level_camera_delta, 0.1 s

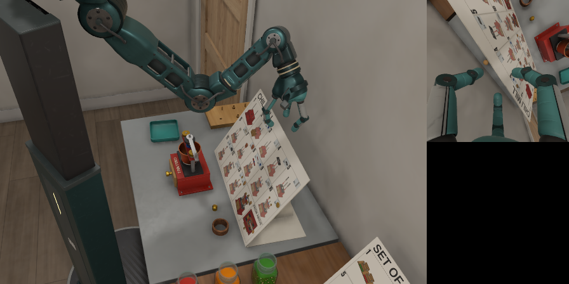R 226 730 908, 0 100 0, -67 0 74, 61, tips 0 -39 152, 33 19 153, -33 19 153. Base. Camera 1025, 2 67 74, 100 -3 0

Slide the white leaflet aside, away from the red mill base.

R499524500500500500501t500500500i500500500m500500500 B500500500
